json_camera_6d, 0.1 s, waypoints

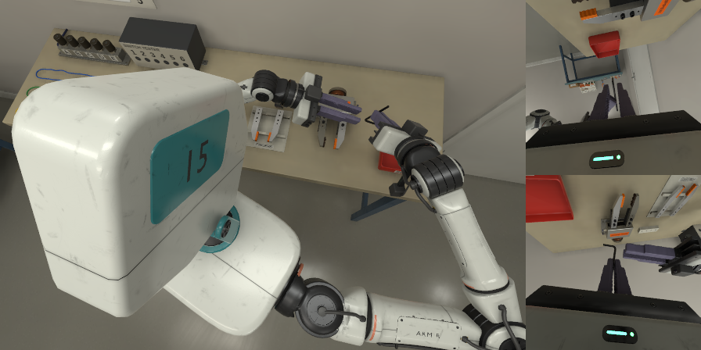R 294 -148 653, -2 -58 81, -95 -24 -20, 5. L 250 -162 696, 95 24 20, 20 -96 22, 19. Base. Camera 846, -7 -29 -95
{"right": {"position": [0.294, -0.148, 0.653], "rotation": [-0.312, 0.777, 0.547, -0.950, -0.243, -0.198], "gripper": 0.005}, "left": {"position": [0.250, -0.162, 0.696], "rotation": [-0.240, 0.169, 0.956, 0.196, -0.956, 0.218], "gripper": 0.019}, "base": [0.000, 0.000, 0.000]}

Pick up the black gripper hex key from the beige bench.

{"right": {"position": [0.295, -0.148, 0.653], "rotation": [-0.317, 0.775, 0.547, -0.948, -0.249, -0.197], "gripper": 0.000}, "left": {"position": [0.279, -0.154, 0.703], "rotation": [-0.241, 0.168, 0.956, 0.194, -0.957, 0.218], "gripper": 0.019}, "base": [0.000, 0.000, 0.000]}
